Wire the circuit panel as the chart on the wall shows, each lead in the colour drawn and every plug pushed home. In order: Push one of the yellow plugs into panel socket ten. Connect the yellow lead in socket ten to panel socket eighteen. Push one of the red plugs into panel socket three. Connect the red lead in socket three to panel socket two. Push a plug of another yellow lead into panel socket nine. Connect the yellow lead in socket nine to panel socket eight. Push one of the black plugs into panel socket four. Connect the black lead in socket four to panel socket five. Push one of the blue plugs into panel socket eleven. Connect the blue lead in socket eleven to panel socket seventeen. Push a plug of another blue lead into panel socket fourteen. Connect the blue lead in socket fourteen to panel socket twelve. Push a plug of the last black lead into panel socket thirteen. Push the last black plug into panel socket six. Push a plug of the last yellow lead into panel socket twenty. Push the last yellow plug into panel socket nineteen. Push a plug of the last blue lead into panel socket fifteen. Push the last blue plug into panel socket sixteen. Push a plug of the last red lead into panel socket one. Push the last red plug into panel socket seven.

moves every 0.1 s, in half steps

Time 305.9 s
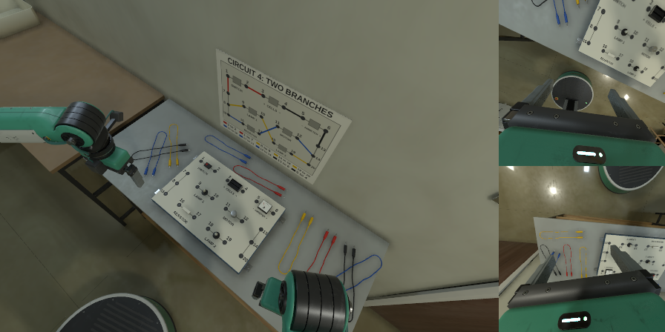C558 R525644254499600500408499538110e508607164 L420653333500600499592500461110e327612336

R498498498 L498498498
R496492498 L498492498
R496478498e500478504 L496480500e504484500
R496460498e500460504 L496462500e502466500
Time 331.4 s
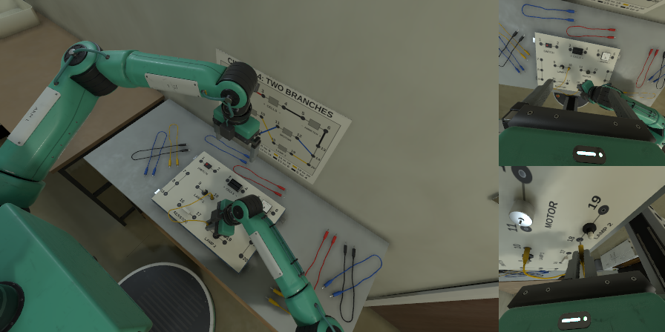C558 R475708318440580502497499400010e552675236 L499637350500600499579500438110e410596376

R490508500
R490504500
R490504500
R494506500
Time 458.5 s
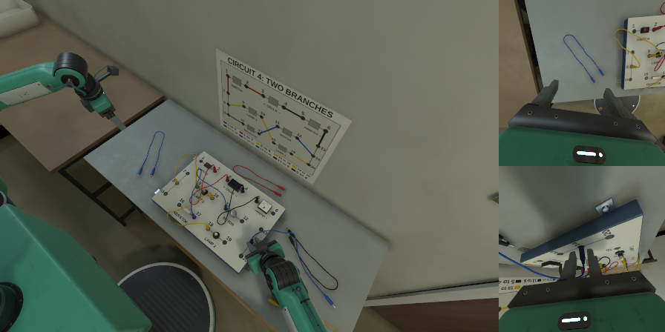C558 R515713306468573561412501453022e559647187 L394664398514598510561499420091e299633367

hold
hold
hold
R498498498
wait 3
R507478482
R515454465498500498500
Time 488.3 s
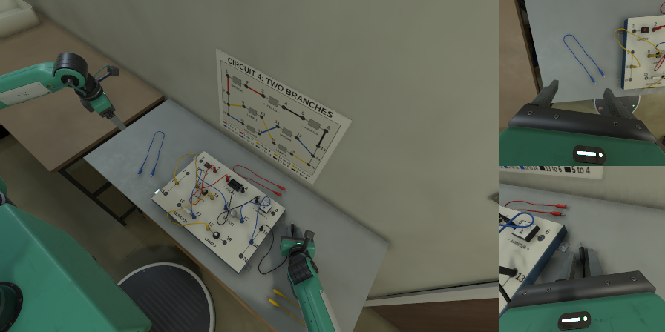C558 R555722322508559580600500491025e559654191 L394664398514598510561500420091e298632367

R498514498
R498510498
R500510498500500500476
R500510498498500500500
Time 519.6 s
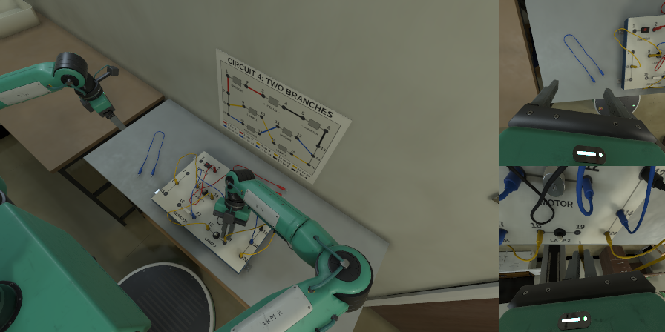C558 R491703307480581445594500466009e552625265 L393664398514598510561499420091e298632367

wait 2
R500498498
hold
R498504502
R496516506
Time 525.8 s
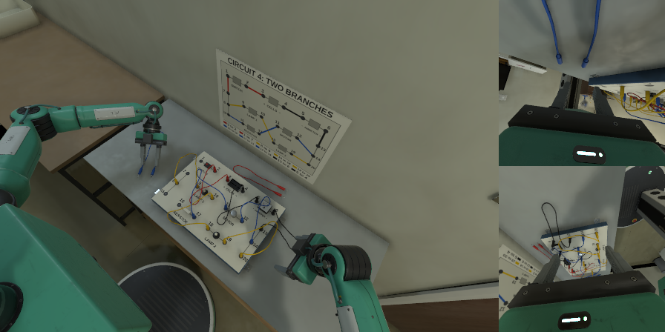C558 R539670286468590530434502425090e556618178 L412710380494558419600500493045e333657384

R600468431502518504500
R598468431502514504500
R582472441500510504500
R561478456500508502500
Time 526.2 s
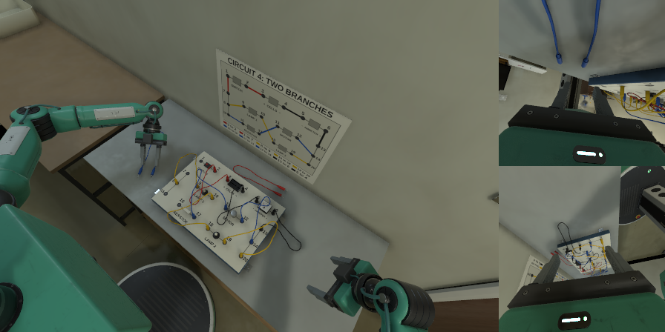C558 R558664273468588535427500432090e550626165 L412710380494558419600500493045e333657384

R533486479
hold
R498498500
hold
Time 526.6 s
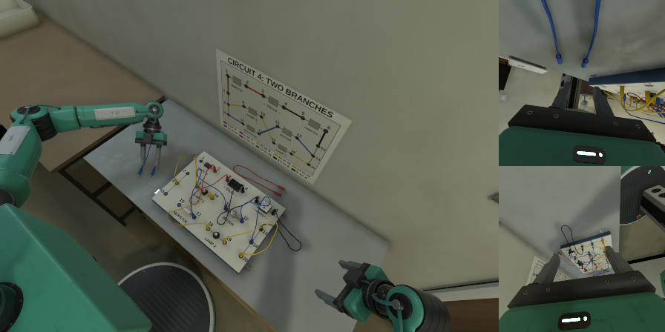C558 R561663271469588535426501433090e549627163 L412710380494558419600500493045e333657384

R498498498
hold
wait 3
L498514500500502500480
L498530502502504500500
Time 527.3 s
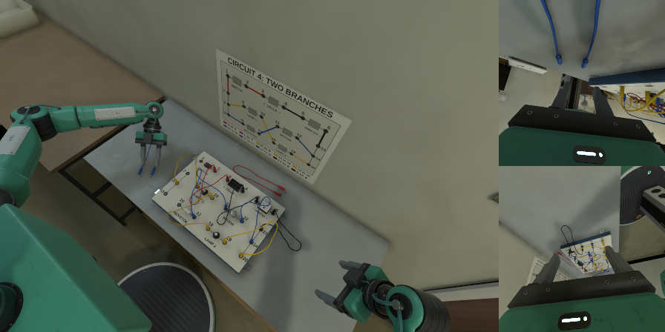C558 R561663271469588535426501433090e549627163 L412711380494559419600500492037e333657384

R498498500 L496542502502504500500
L496544504500504500500
L496538502500504500500
L498528500
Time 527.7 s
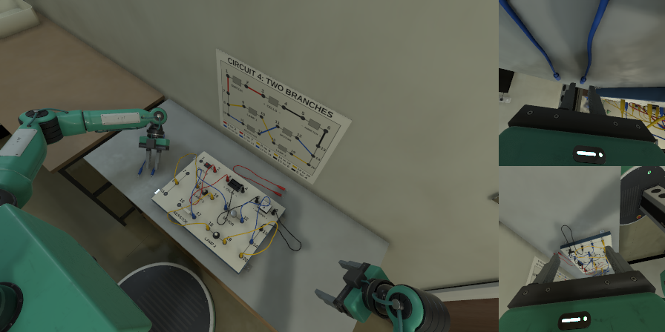C558 R561663271469588535426501433090e549627164 L412720381491559419599500489025e336661384

L498520500
L498516498
L500508498
hold
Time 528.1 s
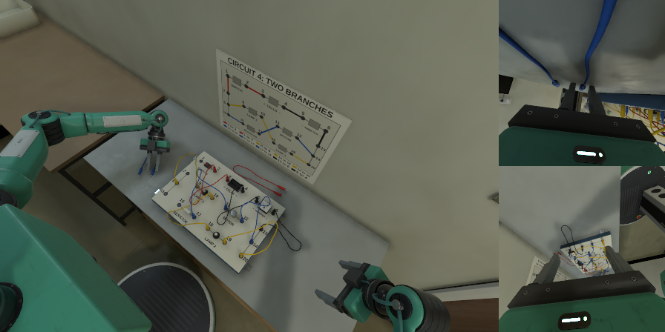C558 R561663271469588535426501433090e549627164 L412723381491559420599500489025e337662384

R498498500 L500504498500500500475
hold
hold
hold
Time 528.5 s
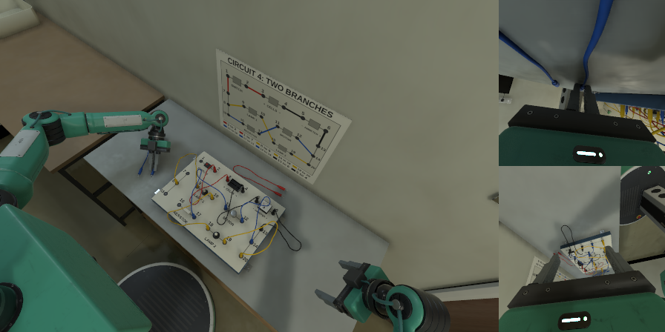C558 R561663271469588535426501433090e550627164 L412723381491558419599500489009e338662384

hold
hold
L500474496
L502442492502498502500
L508416488504490514500
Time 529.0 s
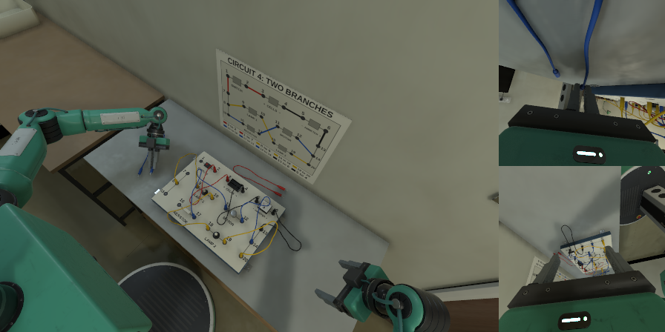C558 R561663271469588535426500433090e550627164 L412716380491559420600501490009e336660384

L509412482507480530500e490458508
L513422480509472540500e496458510
L511440480510466546500
L511454480512462548500
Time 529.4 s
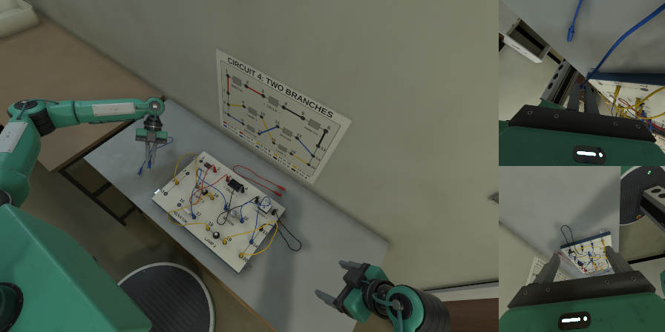C558 R561663271469588535426501433090e549627164 L415701376490562422594531512009e334652386

L511462480514462548500
L513468480514462550500
L513474480514462548500
L513478478514460548500
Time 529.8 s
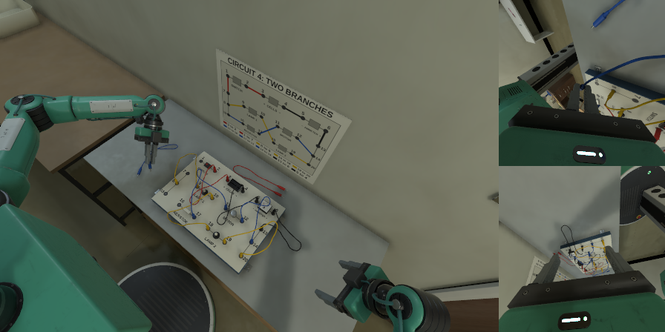C558 R561663271469588535426501433090e549627164 L418695372488566426571558540009e335648387

L513480478514460546500
L513484478514460546500
L513488478516460546500e514480508
L513490478516458546500e514478508
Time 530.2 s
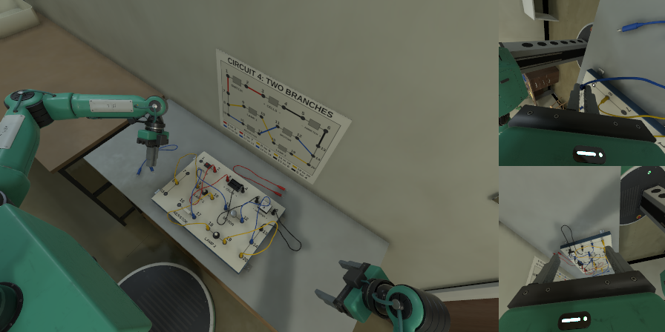C558 R561663271469588535426501433090e549627164 L421692367486570430533570563010e337644388

L515490477515458544500e516480507
L513494478515458542500
L513496478517458541500
L511498478517456541500
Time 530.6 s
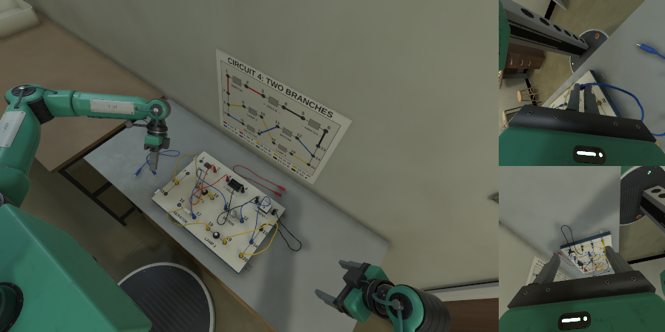C558 R561663271469588535426501433090e549627164 L424691362484573434490565575010e340641389

L511498480517456541500
L509502482517454541500
L509504484517454539500
L509506484517454539500
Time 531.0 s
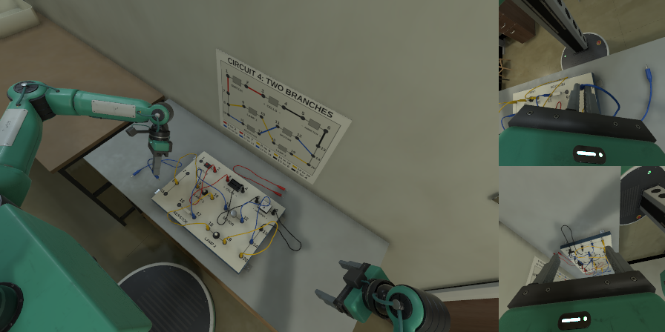C558 R561663271469588535426501433090e549627164 L427692359483577438448546572010e343638390

L507508482517454539500e520484505
L507510484517454537500e520482505
L506514486517454537500
L506522486519452537500
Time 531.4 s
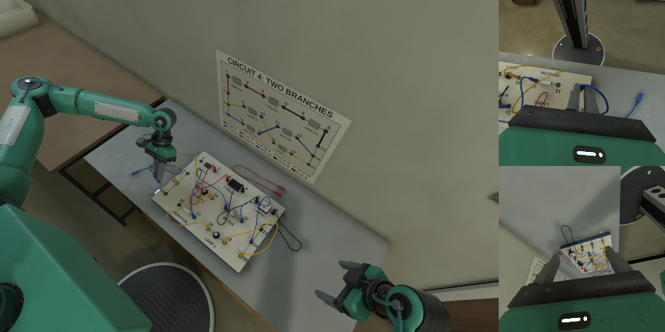C558 R561663271469588535426501433090e549627163 L429695356481579442417518553010e346635391

L506528488519454533500
L504538490513466524500
L502542494506482514500
L498530496504492506500
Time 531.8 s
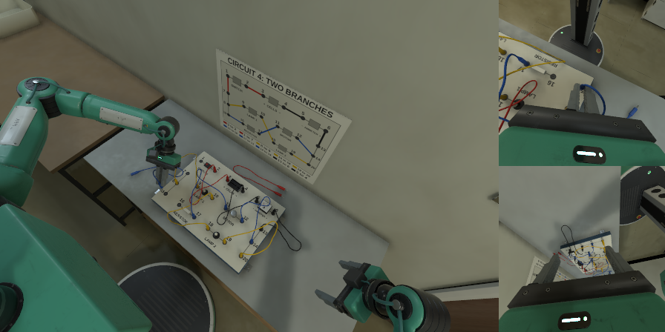C558 R561663271469588535426501433090e549627164 L430703354480581445406501535009e350636392

hold
L498500500
L498498500500500500500
hold
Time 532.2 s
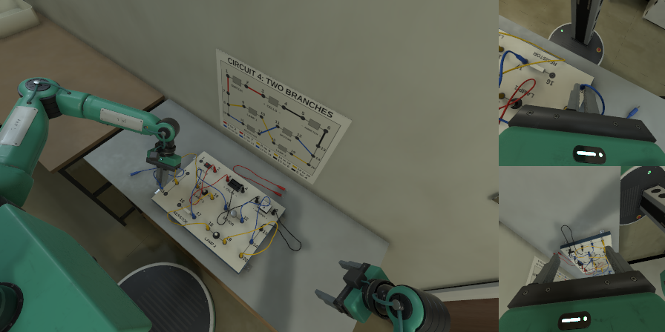C558 R561663271469588535426501433090e549627163 L430703354480582446406500534009e350636392

hold
hold
hold
L504512500498500500500
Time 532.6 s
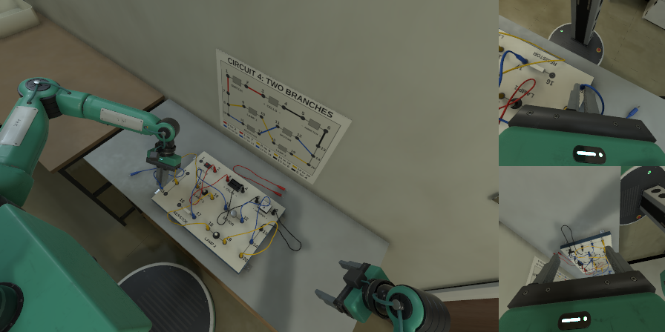C558 R561663271469588535426501433090e549627164 L430703354480581445406500534009e350636392

L510526500
L508528498
L502520498500500498500
L496514496
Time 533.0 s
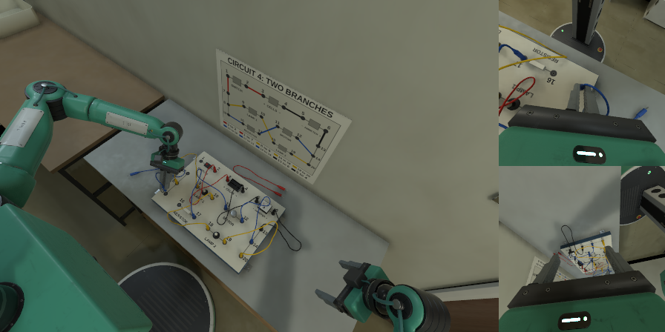C558 R561663271469588535426501433090e549627164 L432709354481581444406501534009e352639392

L494508494
L496506490
L498506492
L498504496
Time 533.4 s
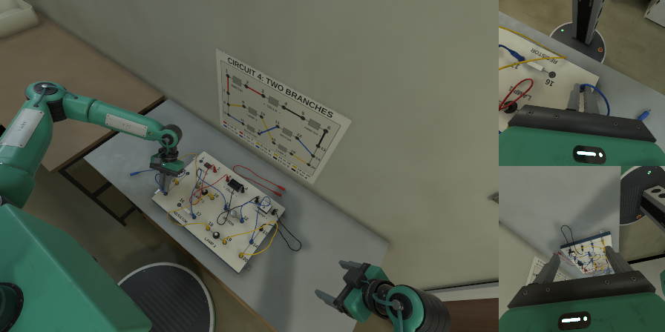C558 R561663271469588535426501433090e549627164 L431710352481581445406501534009e352640392

L498504500
L498504502
hold
hold
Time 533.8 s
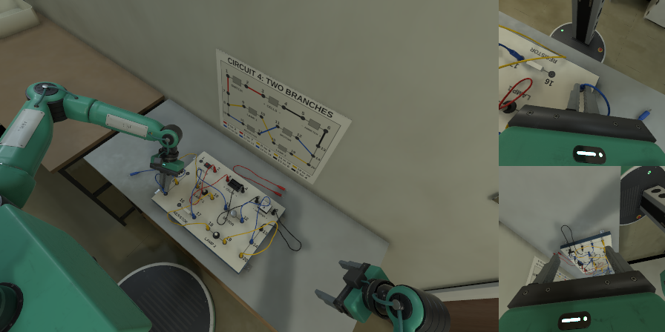C558 R561663271469588535426501433090e549627164 L431710352480581444406501534009e352640392

L498508500500500500500
L498514498498500500500
L498518498
L498518498
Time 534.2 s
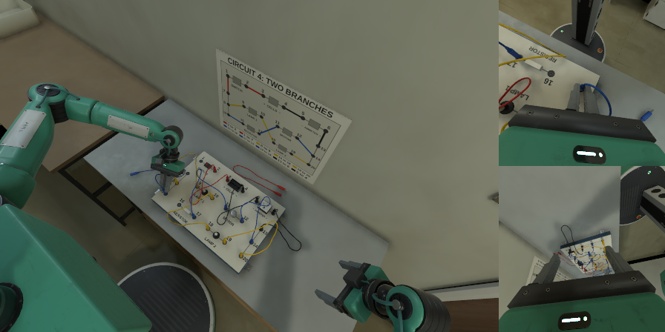C558 R561663271469588535426501433090e549627164 L431712352480580443406501534009e353641392

L498520496
L498518496504500498500
hold
hold
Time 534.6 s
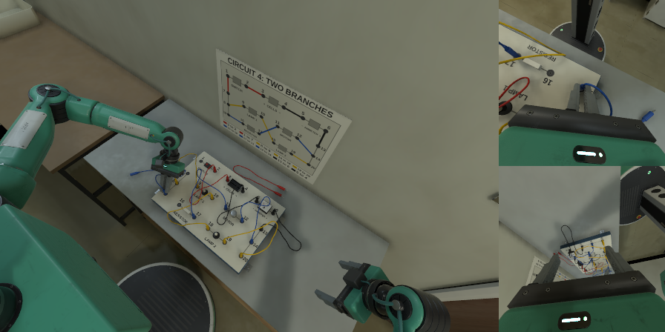C558 R561663271469588535426501433090e550627164 L431713352480580444406500534009e353641392

L498504498500498498500
L498496500498498500500e500496500
L498494500498500500500e504492502
Re500496504
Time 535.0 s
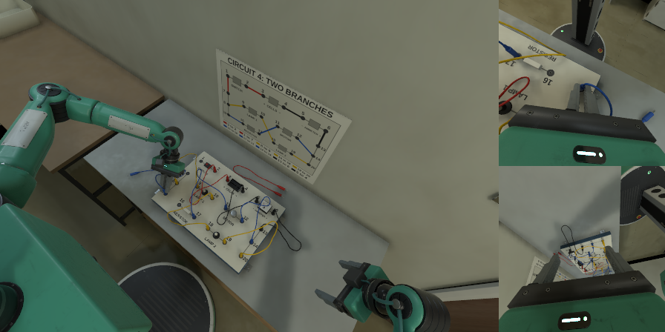C558 R561663271469588535426500433090e550627164 L431713352480580443406501534009e353641392

hold
R496496498500500500500
R496500498 L498496500498500500513
L500498500
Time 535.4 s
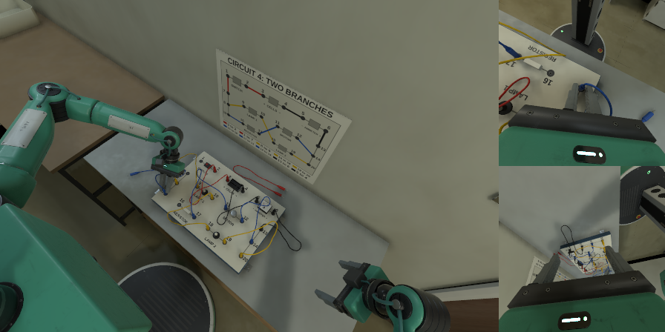C558 R561663271469588535426500433090e549626163 L431713352480580443406501534023e353640392

L500500500500500500500
L498502498
hold
hold
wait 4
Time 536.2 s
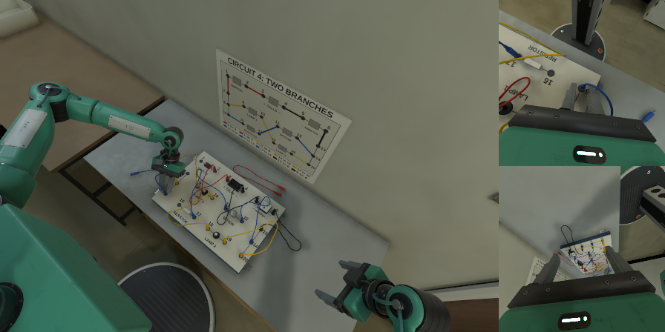C558 R561663271469588535426500433090e549626164 L431713352480580443406501534022e353640392

hold
L496498502
hold
hold
hold
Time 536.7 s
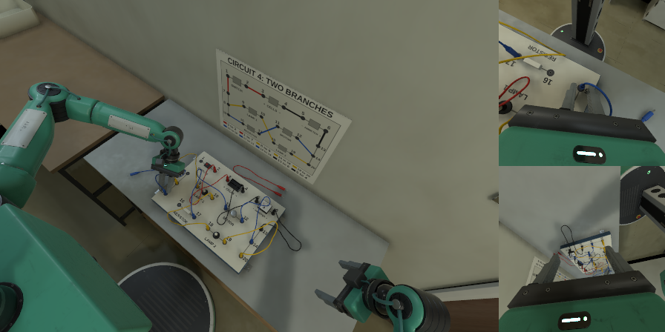C558 R561663271469588535426500433090e549626164 L431713353480580443406501534022e353640392

L502476514
L509450532500502498500
L513428540498512494500
L511422536494526488500
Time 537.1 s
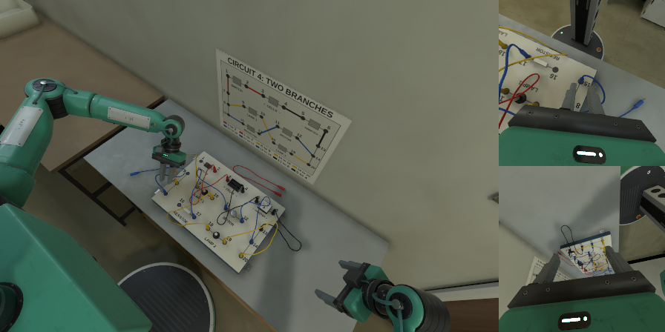C558 R561663271469588535426500433090e549626164 L433702359479580443408504540022e353637392

L509436524489542480500
L504456512487554474523
L500472504485558474500
L498476502485558474500
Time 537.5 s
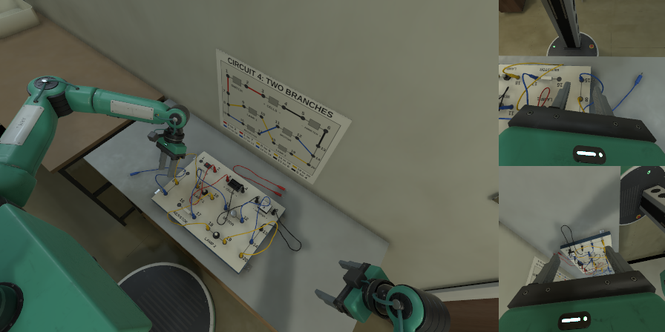C558 R561663271469588535426500433090e549626164 L435693362471579445432524569045e357635393

L496478500483558473500
L494482500481558475500
L490484502479558475500
L486486504479558475500
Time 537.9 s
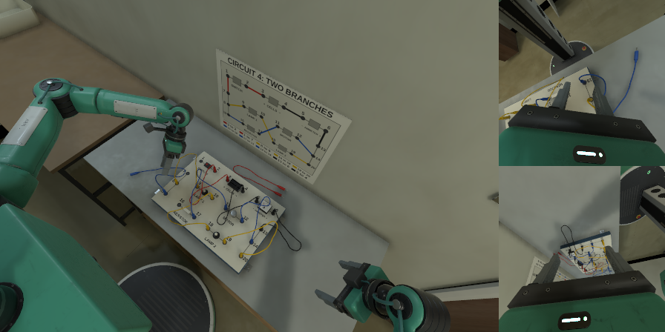C558 R561663271469588535426500433090e549626164 L433690362464577448473544585045e360637393

L482488505477558475500e512486502
Re502494504 L480490505475556477500e510472504
L480488507475556477500e508464502
Re502492504 L478490507473556477500e508458500
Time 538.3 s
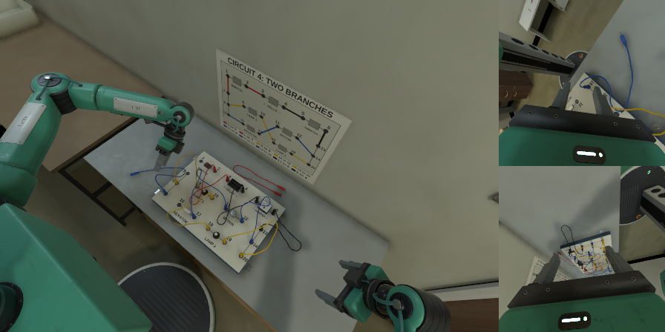C558 R561663271469588535426500433090e549626163 L430688364456575451516560578045e361632393

L474494507471556477500e506460500
L472494509471556477500e506470500
Re502496504 L468496509469556479500e502468498
L464498509469554479500e502464498
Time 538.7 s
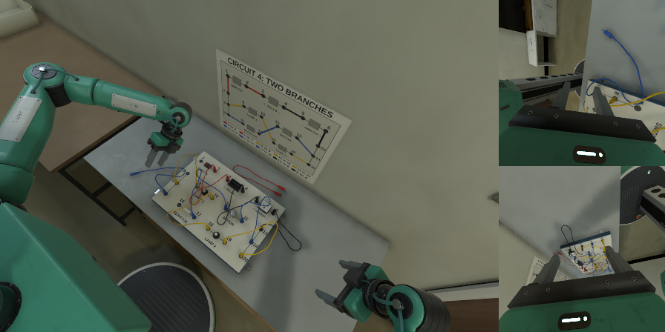C558 R561663271469588535426500433090e549625163 L424687366448573454553569549045e362624393

L464500511467554479500e500464496
L462498513467554479500e496472496
L458502513465554481500e488494498
L456502515465552481500e488490498
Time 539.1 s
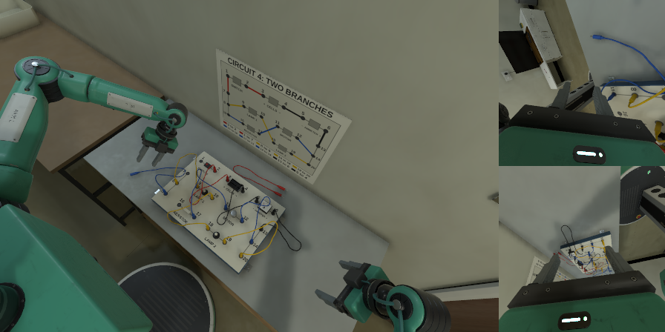C558 R561663271469588535426500433090e549626164 L416687368442570458575566506045e359619392

L456506515463552483500e488500500
L456508515461552483500e486496498
L456512515459552483500e490496498
L458514515461550483500e486502498
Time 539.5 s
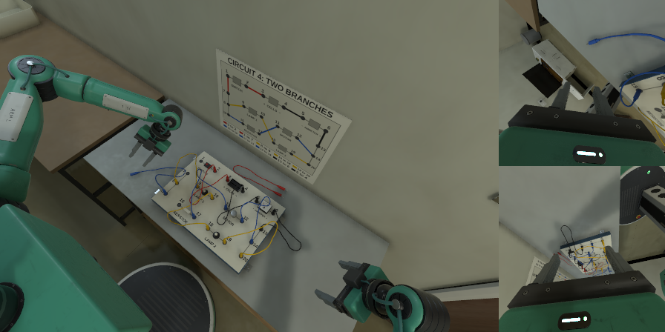C558 R561663271469588535426500433090e549626163 L408690372435566462576552460045e356618392

L460516515459548485500
L460522515457548485500e490512500
L460530515457550485500e498502500
L462534515457548485500e502514502
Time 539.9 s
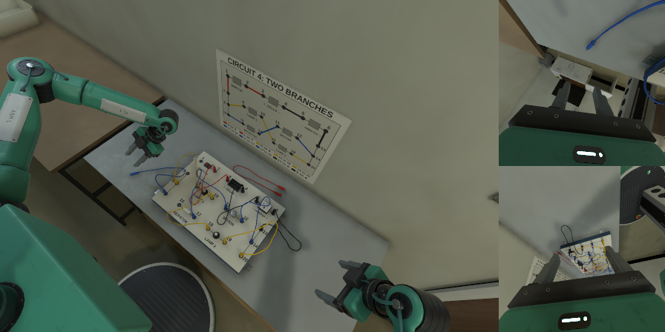C558 R561663271469588535426500433090e549626164 L400695375429562467559526424045e354620392

L464546513456546487500e502532504
Re502498504 L464556513458544489500
L468564511472530493500
L476560509486516496500e506530502
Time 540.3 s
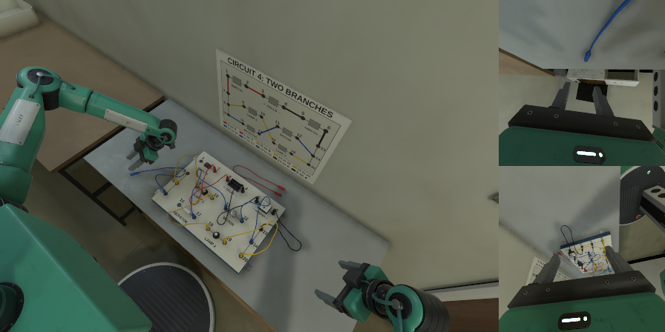C558 R561663271469588535426500433090e549626163 L393707378425559470538501408045e353627392

L486536504
L494512500498502498500
hold
hold
